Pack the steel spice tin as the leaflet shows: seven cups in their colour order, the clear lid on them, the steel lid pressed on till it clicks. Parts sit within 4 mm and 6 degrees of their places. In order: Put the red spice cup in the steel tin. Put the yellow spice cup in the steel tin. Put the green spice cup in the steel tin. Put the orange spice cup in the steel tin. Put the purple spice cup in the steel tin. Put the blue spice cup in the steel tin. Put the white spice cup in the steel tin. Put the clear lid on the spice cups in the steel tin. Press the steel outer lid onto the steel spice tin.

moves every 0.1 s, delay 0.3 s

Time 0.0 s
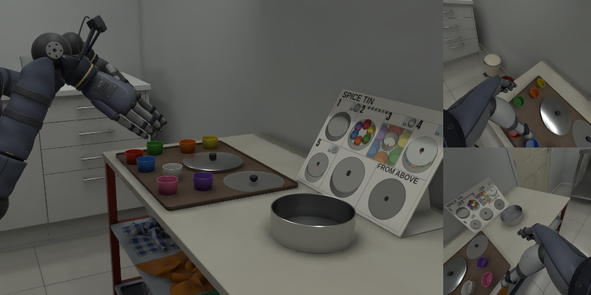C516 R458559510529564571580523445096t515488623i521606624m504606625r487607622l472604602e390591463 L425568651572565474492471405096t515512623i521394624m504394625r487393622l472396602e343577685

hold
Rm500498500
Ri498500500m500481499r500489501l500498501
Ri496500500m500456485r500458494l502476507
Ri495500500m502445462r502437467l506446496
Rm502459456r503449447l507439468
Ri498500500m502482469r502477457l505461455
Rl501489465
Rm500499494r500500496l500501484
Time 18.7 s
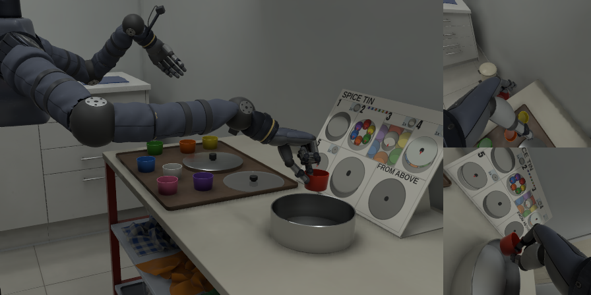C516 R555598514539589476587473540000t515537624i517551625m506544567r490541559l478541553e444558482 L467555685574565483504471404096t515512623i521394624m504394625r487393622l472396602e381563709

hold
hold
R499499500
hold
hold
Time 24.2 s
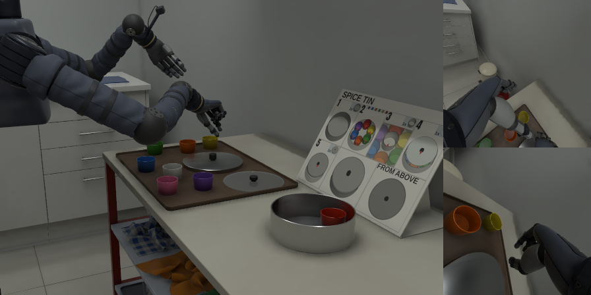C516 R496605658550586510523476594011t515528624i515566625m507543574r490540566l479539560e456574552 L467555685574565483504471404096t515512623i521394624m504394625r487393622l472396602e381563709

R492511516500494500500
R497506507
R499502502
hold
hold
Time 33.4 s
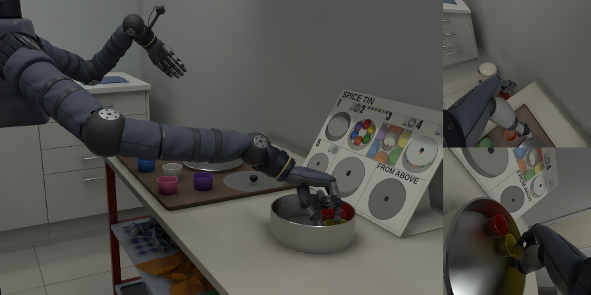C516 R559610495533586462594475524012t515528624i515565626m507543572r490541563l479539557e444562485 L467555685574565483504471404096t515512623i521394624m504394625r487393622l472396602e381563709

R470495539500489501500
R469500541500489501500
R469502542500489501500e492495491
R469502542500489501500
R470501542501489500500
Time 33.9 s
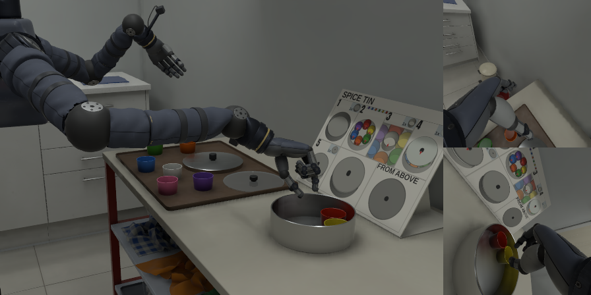C516 R548601510537586466590475536011t515528624i515566626m507543574r490540566l479539560e439558478 L467555685574565483503471404096t515512623i521394624m504394625r487393622l472396602e381563709

R469502541501490501500
R469501541500490501500
R469502542500489501500
R470502542500489500500
R470501541500489500500
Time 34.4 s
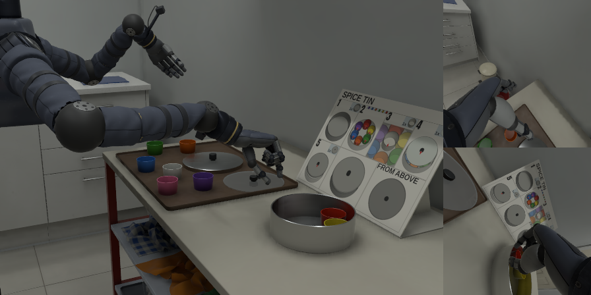C516 R531602534543587474581475553011t515529624i515566626m507543574r490540566l479539560e436557474 L467555685574565483504471404096t515512623i521394624m504394625r487393622l472396602e381563709

R469501541500490501500
R469501541500490501500e506507508
R470501541500489500500
R470501541500489500500
R470501541500489501500
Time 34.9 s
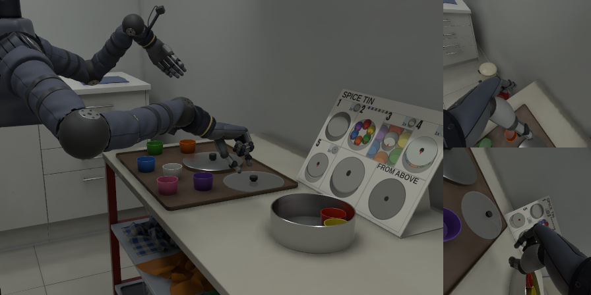C516 R512602559547587484567476570011t515529624i515566626m507543574r490540566l479539560e437562478 L467555685574565483504471404096t515512623i521394624m504394625r487393622l472396602e381563709

R470501541500489501500
R470500541500490500500
R470501541500490500500
R470501541500489500500e510512523
R470500541500489500500e511511525
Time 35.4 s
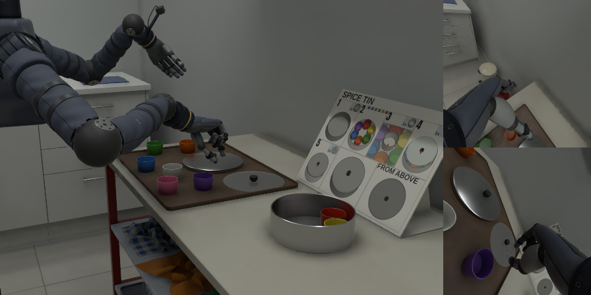C516 R496603582549587494552476582011t515529624i515566626m507543574r490540566l479539560e442570487 L467555685574565483504471404096t515512623i521394624m504394625r487393622l472396602e381563709

R470500541500490501500
R470501541501490501500
R469501541500489500500
R469501541500489500500
R470501541500489500500
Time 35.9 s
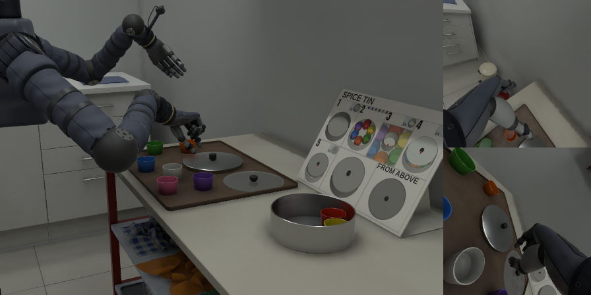C516 R479603605549587504535477591011t515529624i515566626m507543574r490540566l479539560e447578502 L467555685574565483504471404096t515512623i521394624m504394625r487393622l472396602e381563709

R471501541500489500500e506508535
R471500541500490500500e506506536
R470501541501490501500e503506537
R470503541501490501500
R470504540500491500500
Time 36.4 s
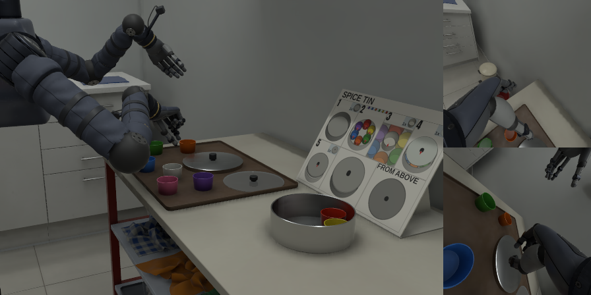C516 R464604626548587512517477596011t515529624i515566626m507543574r490540566l479539560e449583517 L467555685574565483504471404096t515512623i521394624m504394625r487393622l472396602e381563709

R473507536500491500500
R476511532500490500500
R483512523501492500500
R489511514501494500500
R495507506
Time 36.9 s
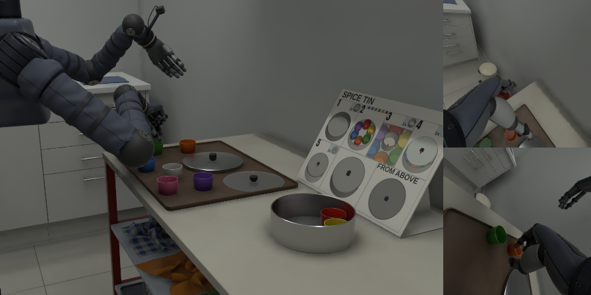C516 R447607650544587521498477597011t515529624i515566626m507543574r490540566l479539560e449587540 L467555685574565483504471405096t515512623i521394624m504394625r487393622l472396602e381563709

hold
R499500500500499501500
hold
hold
R501507500t500504500i500494500
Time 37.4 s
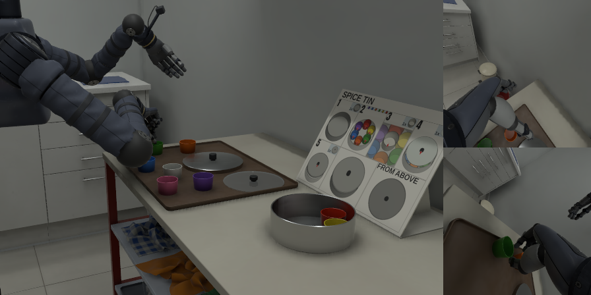C516 R444611654542587524493477597011t515529624i515566626m507543574r490540566l479539560e447588543 L467555685574565483504471405096t515512623i521394624m504394625r487393622l472396602e381563709

R501515500t500505500i500493500
R500518499i500493500
R499515499t500504500i501493500
R500508500t500504500i501493500
R500503500t500504500i501493499
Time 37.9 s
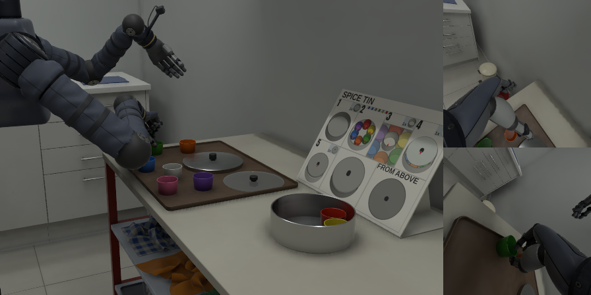C516 R444615654542588524492477597005t515532624i515560626m507543574r490540566l479539560e447589542 L467555685574565483504471405096t515512623i521394624m504394625r487393622l472396602e381563709

Rt500505500
Rt500505500
Rt500503499i500496499
Rt500504498i501492498m500500498r500501498l501501498
Rm500500497r500500497l501500497
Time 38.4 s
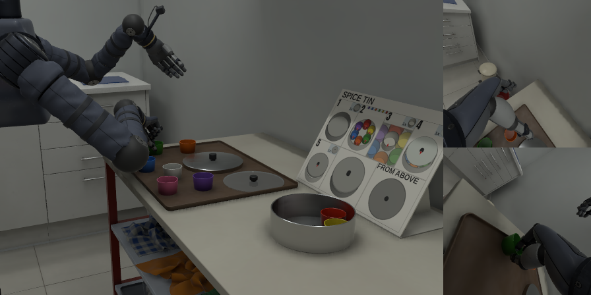C516 R444618654542588524492477597000t515537625i516553626m507543574r490540566l479539560e445591541 L467555685574565483504471405096t515512623i521394624m504394625r487393622l472396602e381563709

Rt501506498i502492497m500500497r500500497l501500497
Rt501507498i501494498m500500497r500500497l500500497
R500498500m500500497r500500497
R500489500m500500497l500501498e506494502
R500479500r500501498e509490504
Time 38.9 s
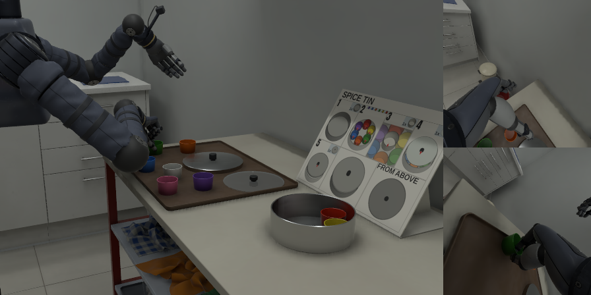C516 R444618654542588524492477597000t515537624i517550625m507543571r490540563l479539557e445591541 L467555685574565483504471405096t515512623i521394624m504394625r487393622l472396602e381563709

R500472500e509489505
R499471500e509489506
R499481500e506492504
hold
hold
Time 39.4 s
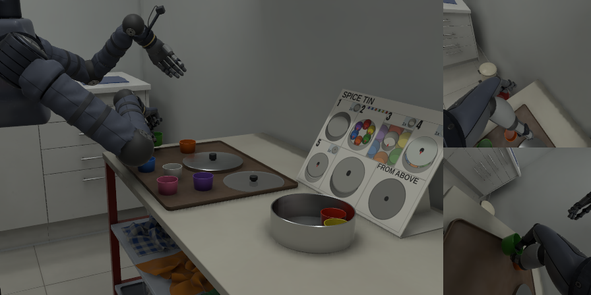C516 R444607654542587525492477597000t515537624i517551626m507543567r490541560l479540554e449586543 L467555685574565483504471405096t515512623i521394624m504394625r487393622l472396602e381563709

hold
R505494493500504500500
R510488484500508500500
R516484474500511500500
R521484466500514500500
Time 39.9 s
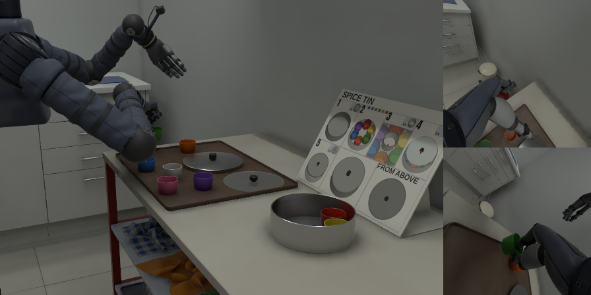C516 R445605653542588523495477597000t515537624i517551626m507543567r490541560l479540554e450585543 L467555685574565483504470405096t515512623i521394624m504394625r487393622l472396602e381563709

R525486461500516500500
R527490458500516500500
R528495457500515500500e501495468
R528498457499516500500e501494467
R528499457499516500500
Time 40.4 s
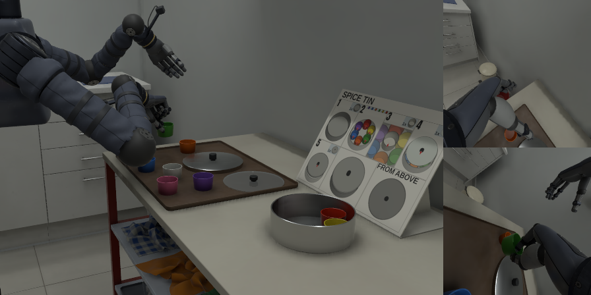C516 R457597634547588512520476595000t515537624i517551626m507543567r490541560l479540554e451584531 L467555685574565483503470405096t515512623i521394624m504394625r487393622l472396602e381563709

R528500457500516500500
R528500456500516500500
R528499456500516500500
R528500456499516501500
R528500457499516501500e495489472
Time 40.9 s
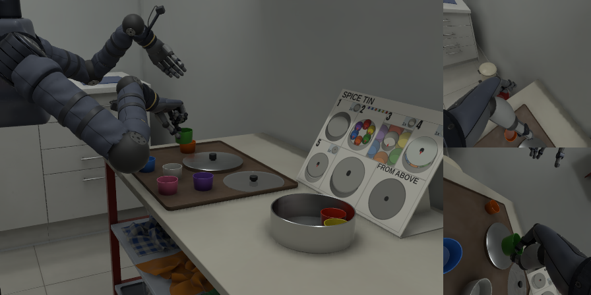C516 R473596609548588498547476585000t515537624i517551626m507543567r490541560l479540554e449582512 L467555685574565483503470405096t515512623i521394624m504394625r487393622l472396602e381563709

R528500457500516500500e495487473
R529500457500516500500
R529499457499516500500
R528499456499516500500
R528500456500516500500
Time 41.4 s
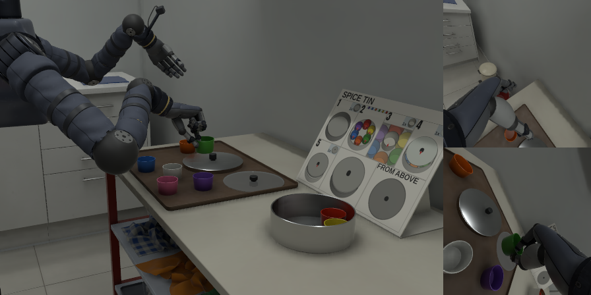C516 R488596584544588484571477567000t515537624i517551626m507543567r490541560l479540554e445576497 L467555685574565483503471405096t515512623i521394624m504394625r487393622l472396602e381563709

R529500457500516500500
R529499457500516500500e495487484
R528500456500516500500
R528499456499515500500
R529500457499515500500
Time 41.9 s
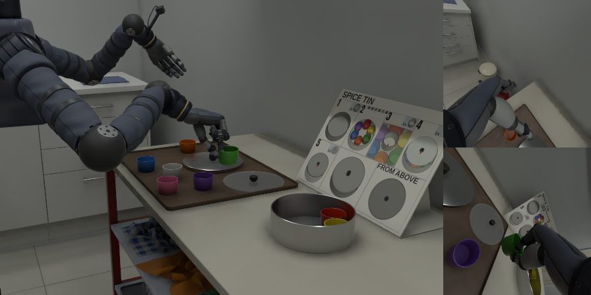C516 R504596560537589472588478543000t515537624i517551626m507543567r490541560l479540554e441570486 L467555685574565483503471405096t515512623i521394624m504394625r487393622l472396602e381563709

R529499457500516500500
R529499456500516500500
R529499456500516500500
R529500456500516500500e504493500
R529500457500516500500
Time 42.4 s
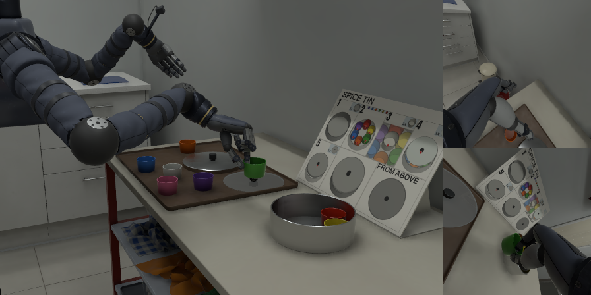C516 R519596535526589462596478515000t515537624i517551626m507543567r490541560l479540554e440566482 L467555685574565483504471405096t515512623i521394624m504394625r487393622l472396602e381563709

R529499457499515500500
R528500456499514500500
R528502457500514500500
R526505460500514500500
R524508465499513500500
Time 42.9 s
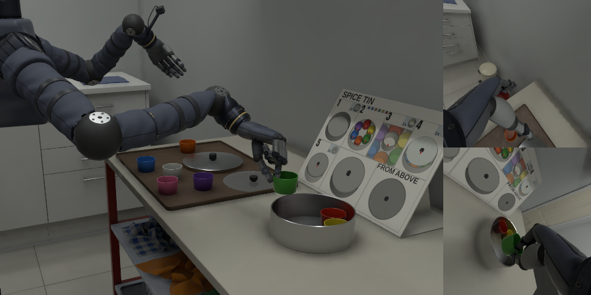C516 R535596510513589456597479486000t515537624i517551626m507543567r490541560l479540554e442564484 L467555685574565483504471405096t515512623i521394624m504394625r487393622l472396602e381563709

R518510474499512499500
R512510484500509499500
R505506493
R501501498499501500500
hold
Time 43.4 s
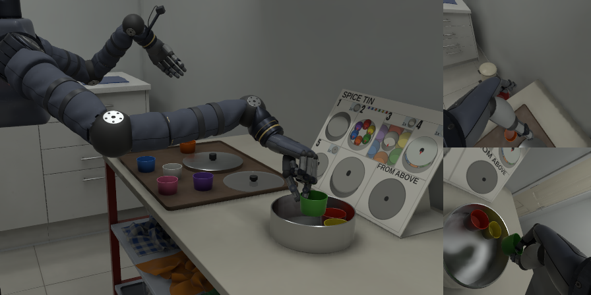C516 R546601493502589455591480464000t515537624i517551626m507543567r490541560l479540554e448565491 L467555685574565483504471404096t515512623i521394624m504394625r487393622l472396602e381563709

hold
hold
hold
R500511500501500499500
R500522500
R500529500t502507498m500501499r500501499l500501499
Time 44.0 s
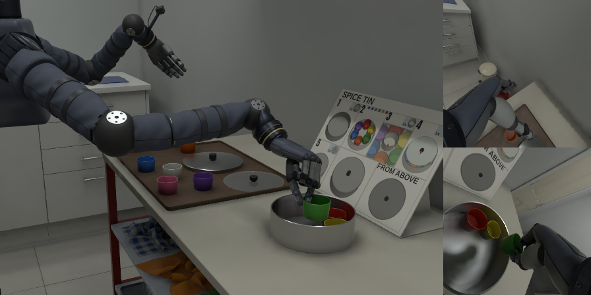C516 R546601493501589454591480463000t515537624i517551626m507543567r490541560l479540554e448565492 L467555685574565483504471405096t515512623i521394624m504394625r487393622l472396602e381563709

R500531500
R500527500e500506505
R500519500
R500509500
hold
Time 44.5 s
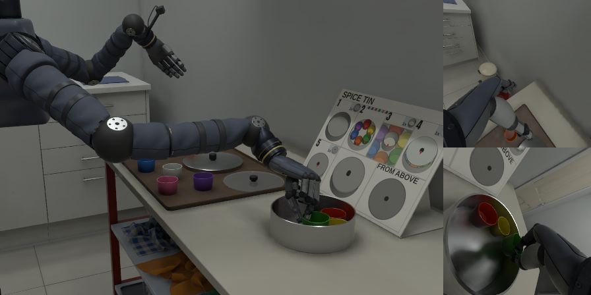C516 R546614493502589455591479463000t516537624i517551626m507544566r490542559l478541554e447570494 L467555685574565483504471404096t515512623i521394624m504394625r487393622l472396602e381563709

hold
hold
R500501500t501505499i501496499
Rt500502500i500499500
R500501500t500499500i500501500
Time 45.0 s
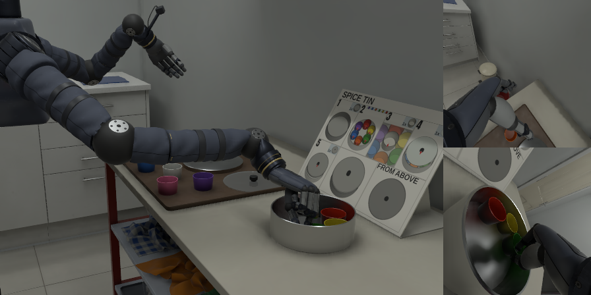C516 R546618493502589455591479463000t516537624i517551626m507544566r490542559l478541553e447570495 L467555685574565483504471405096t515512623i521394624m504394625r487393622l472396602e381563709

Rt500498500i499502500
Rt500497500i499504500
R500499499t501496499i499506500
R500489500t501490499i498518499m500499504r500499503l500500502
R500477501m500499505r500498503l500500503
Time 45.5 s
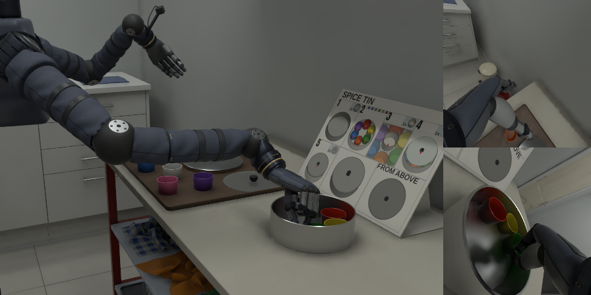C516 R546618493502589455591479463000t515535625i517551625m507544566r490542559l478541553e447570495 L467555685574565483504471405096t515512623i521394624m504394625r487393622l472396602e381563709

R498466505t499496500i499511498m500500506r500498504l501498505
R494462512500498500500t499501500i499503500m500500502r500499503l501498503
R488472526499492501500i500499501m499500502l500499503
R483485539498487502500m499500502r500500502
R479496548498485502500l500500501e495501493
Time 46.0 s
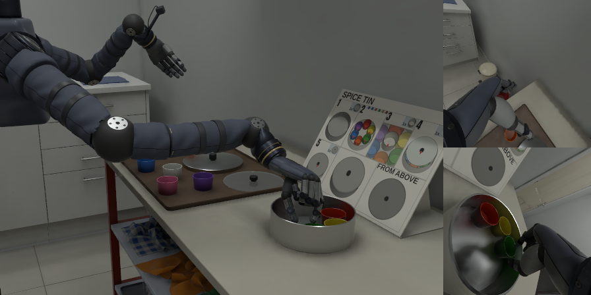C516 R545607495502589455591479464014t515526624i515567625m507544572r490540563l479540557e448567492 L467555685574565483504471404096t515512623i521394624m504394625r487393622l472396602e381563709

R478500550499485501500m500500501r500500502
R479501550499485501500
R479502550498485502500
R478502550498485502500
R478501550499485502500
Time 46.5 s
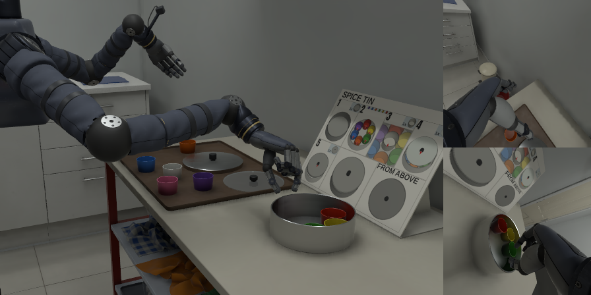C516 R537601515511588454597480485012t515528624i515566626m506543574r490540565l478539559e445567489 L467555685574565483504471405096t515512623i521394624m504394625r487393622l472396602e381563709

R479501550499485502500e504505510
R479501550498485501500e506504513
R478501550498485501500
R478501549499485502500
R479501549499485502500
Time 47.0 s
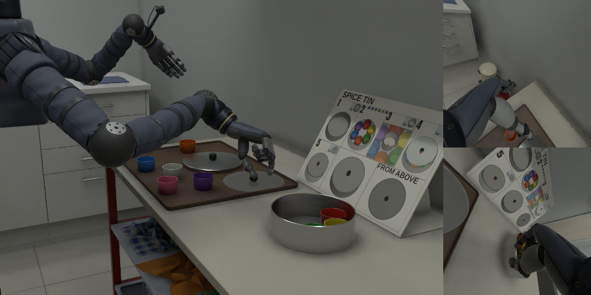C516 R524602545523587456597483517012t515528624i515566626m506543574r490540566l479539559e447572495 L467555685574565483504471405096t515512623i521394624m504394625r487393622l472396602e381563709

R479501549499485501500
R479501549498485501500
R479501549498485501500e508504524
R478501550499485502500e508503525
R479500549499485502500e507504527
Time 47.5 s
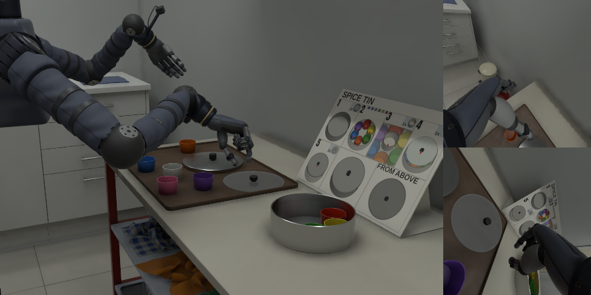C516 R514603570532586461590485542012t515528624i515566626m506543574r490540566l479539559e449576504 L467555685574565483504471404096t515512623i521394624m504394625r487393622l472396602e381563709

R479501549498485501500e506504528
R479501549498485501500
R479501549499485501500
R478501549499484501500
R479500549499484501500
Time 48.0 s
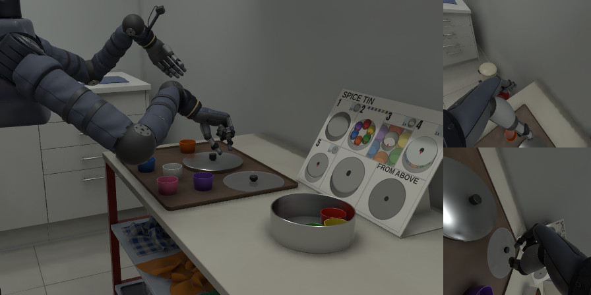C516 R503603598541586468574489566012t515528624i515566626m506543574r490540566l479539559e453578519 L467555685574565483504471404096t515512623i521394624m504394625r487393622l472396602e381563709

R479501548499485502500e503497532
R479501548499485502500
R479500549499485501500
R479501549498485501500
R479501549499485501500
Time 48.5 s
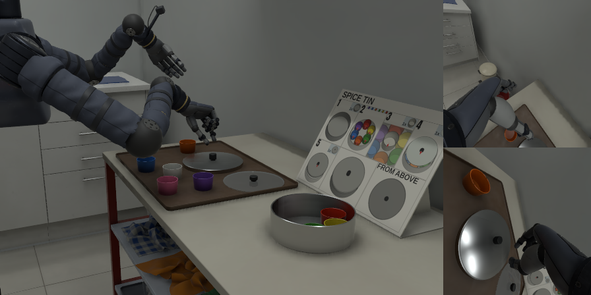C516 R490604628547586479550494586012t515528624i515566626m506543574r490540566l479539559e455578540 L467555685574565483504471404096t515512623i521394624m504394625r487393622l472396602e381563709

R479502548499486501500
R479503547499487501500e494492535
R481507544499486501500
R484511539499486501500
R488513529500488501500e496492518
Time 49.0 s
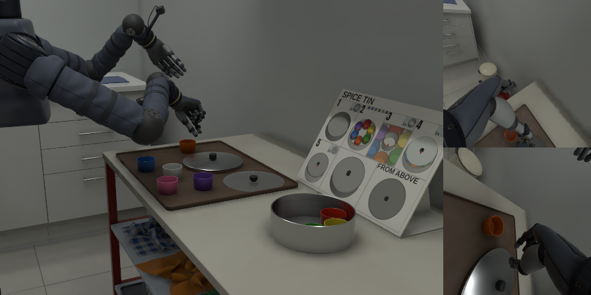C516 R479605655549586489525498597012t515528624i515566626m506543574r490540566l479539559e453575560 L467555685574565483504471404096t515512623i521394624m504394625r487393622l472396602e381563709

R492512518500491501500e502489509
R497506507e502493503
R499502501
hold
hold
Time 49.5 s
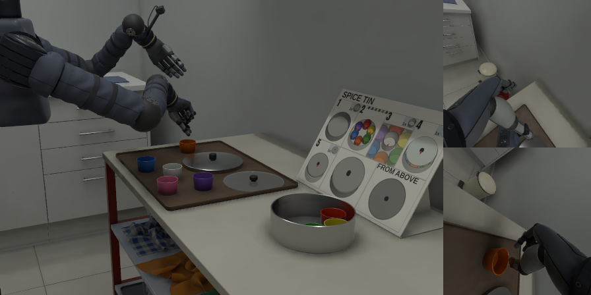C516 R472610672549587497505500600012t515528624i515566626m506543574r490540566l479539559e451571569 L467555685574565483504471405096t515512623i521394624m504394625r487393622l472396602e381563709

hold
R501508500500499500500t500503501i500495500e502498500
R500516500e504495499
R500517499t500504500i500494500e504494499
R499515499t500506500i501494500e503494500
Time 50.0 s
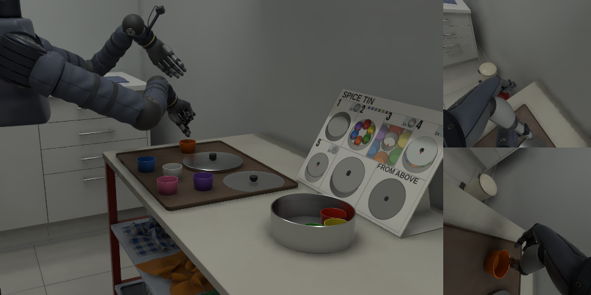C516 R472612672549587498503500600011t515528624i515565626m506543574r490540566l479539559e451571569 L467555685574565483504471405096t515512623i521394624m504394625r487393622l472396602e381563709

R500509500t500506500i501494500e502496500
Rt500505500i501494500
Rt500505500i501494500
Rt500505500
Rt500506499i500496499
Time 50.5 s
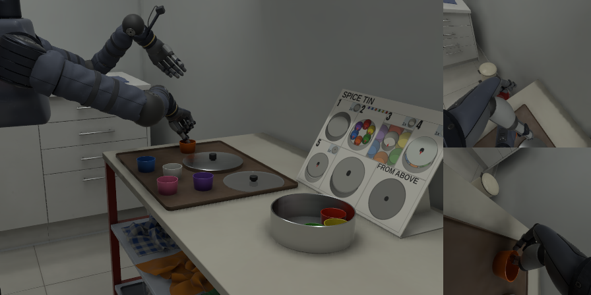C516 R472618672549587498503500600000t515535625i516556626m506543574r490540566l479539559e452568569 L467555685574565483504471405096t515512623i521394624m504394625r487393622l472396602e381563709

Rt500504498i500495498r500500499
Rt501506497i501492497m500500497r500500497l500500498
Rl501500497
Rt501507498m500500497r500500497
Ri501494498m500500497r500500497l501501498
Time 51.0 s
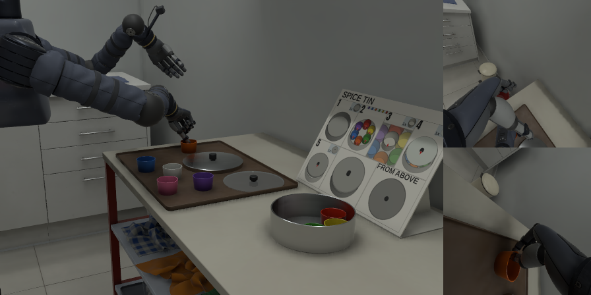C516 R472618672549587498503500600000t515538625i516553626m506543574r490540566l479539559e452568569 L467555685574565483504471405096t515512623i521394624m504394625r487393622l472396602e381563709

Rm500500497l500500498
R500498499
R500489499m500500497r500501498l500501498
R500479500
R500472500
R500471500i501493498m500501500r499501499
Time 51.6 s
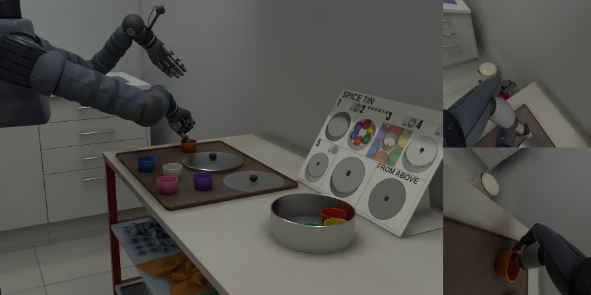C516 R472617672549587498503500600000t515538624i517552626m506543568r490540561l479539555e453568569 L467555685574565483504471405096t515512623i521394624m504394625r487393622l472396602e381563709

R500482500
R500494500
hold
hold
R503494492500502500500
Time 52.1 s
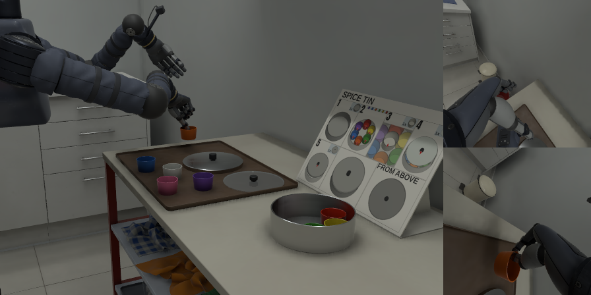C516 R472606672549587499503500600000t515538624i517552626m506544566r490541559l479541554e455563569 L467555685574565483504471405096t515512623i521394624m504394625r487393622l472396602e381563709

R507488483500504500500
R512484473500507500500e512491479
R516483465500509500500e513492473
R518486459500509500500e512496467
R519491455500509500500e511497464
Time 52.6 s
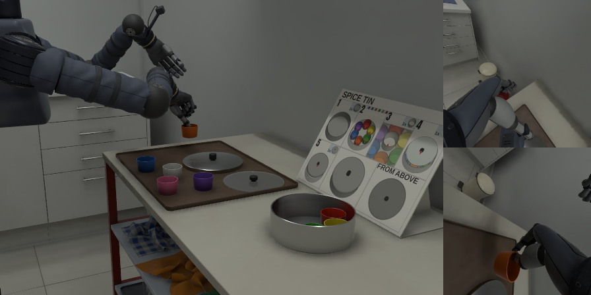C516 R475601665549587496509500600000t515538624i517552626m506544567r490541559l479541554e458561564 L467555685574565483503470405096t515512623i521394624m504394625r487393622l472396602e381563709

R521494454499509500500
R521497454499509501500
R520499453499509501500
R520500453500509500500
R521500454500510500500
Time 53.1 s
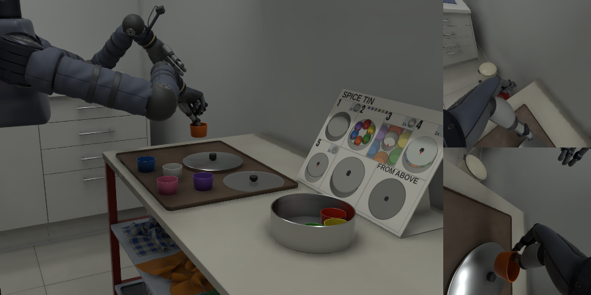C516 R485596641547587487526500597000t515538624i517552626m506544567r490541559l479541554e463560544 L467555685574565483503470405096t515512623i521394624m504394625r487393622l472396602e381563709

R521500454499510500500
R521500454499509500500e498494464
R520500453499509500500
R520499453500510500500
R520500454500510500500
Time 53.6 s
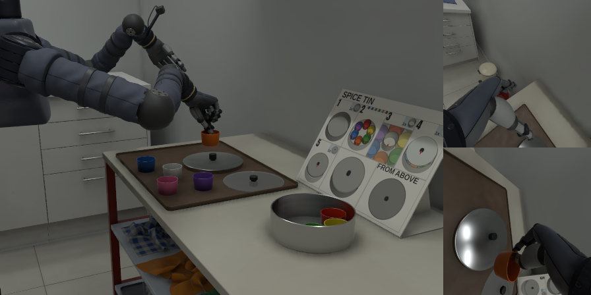C516 R496596617545587480541500591000t515538624i517552626m506544567r490541559l479541554e463560527 L467555685574565483503470405096t515512623i521394624m504394625r487393622l472396602e381563709

R521500454500509500500
R521500454499509500500
R521499453499510500500e490491471
R521499453500510500500e489490472
R521500454500509500500e488491473
